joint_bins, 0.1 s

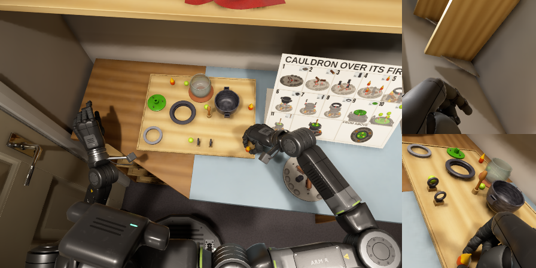R joints 123 85 -114 115 111 -54 -8, 425 -306 39, -15 20 -97, 81 58 0, 5, tips 15 31 124, 16 59 125, 7 44 65, -10 41 57, -22 41 52. L joints 17 14 -21 133 -59 -47 53, 522 213 153, 94 26 -24, -23 -9 -97, 22, tips 15 -21 124, 15 -72 125, 7 -43 74, -10 -40 66, -22 -39 60. Torso joints 186. Base. Camera 120 -179 927, 37 4 -93, 1 -100 -4

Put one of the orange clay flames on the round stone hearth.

129 139 132 130 121 123 136 0 128 128 128 128 128 128 128 128 128 128 128 128 128 128 128 128 128 128 128 128 128 128 59 128 128 128 128 128 128 128 128 128 128 128 128 128 128 128 128 128 128 128
